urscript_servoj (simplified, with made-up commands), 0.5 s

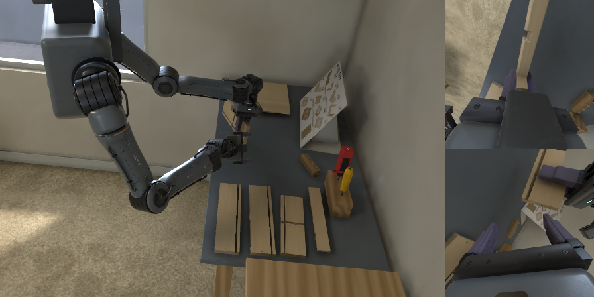R joints 17 17 -42 89 -10 -27 93, 583 12 142, 71 52 -47, 11 58 81, 94. L joints 44 -9 -11 47 46 -103 59, 601 143 136, -16 -11 -98, 99 0 -16, 19. Torso joints 540. Base. Camera 44 -1272 1192, 26 75 -61, 96 -26 8
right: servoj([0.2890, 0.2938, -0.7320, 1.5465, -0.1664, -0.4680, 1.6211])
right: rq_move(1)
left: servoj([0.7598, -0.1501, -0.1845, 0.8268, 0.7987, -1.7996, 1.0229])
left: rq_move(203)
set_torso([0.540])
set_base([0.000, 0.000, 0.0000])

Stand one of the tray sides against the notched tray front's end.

right: servoj([0.6301, 0.3986, -0.7838, 1.3216, -0.6388, -0.5599, 1.4833])
left: servoj([0.6653, -0.1369, -0.1416, 0.9346, 0.4611, -1.7145, 0.5691])
left: rq_move(255)
set_base([0.000, 0.000, 0.0001])
